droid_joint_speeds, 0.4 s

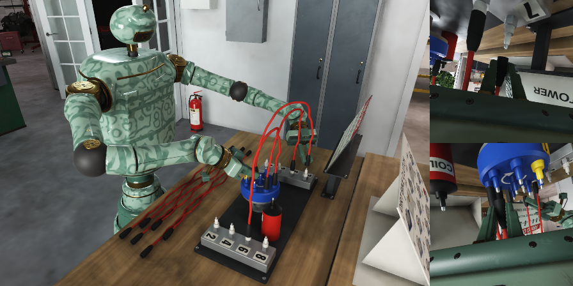R joints 84 42 -90 100 73 -35 28, 591 -72 181, 53 61 -59, -76 65 0, 16. L joints 71 31 -66 50 129 -54 -48, 701 190 126, 47 -68 -57, 82 57 0, 16. Torso joints 339. Base. Camera 897 -833 709, -45 77 -46, 87 50 -2

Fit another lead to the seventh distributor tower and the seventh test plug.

[-0.04, 0.00, 0.00, -0.01, -0.04, 0.03, -0.01, 1.00, -0.03, -0.02, 0.03, -0.05, 0.01, -0.01, -0.06, 1.00, 0.000, 0.000, 0.000, 0.000]
